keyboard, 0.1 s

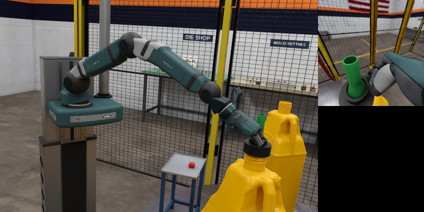R 353 331 884, 61 76 20, 31 0 -95, 0, tips 21 44 80, 18 47 124, 6 43 74. Base. Camera 1458, 2 24 97, 100 -6 0

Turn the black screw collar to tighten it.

> a7 w3
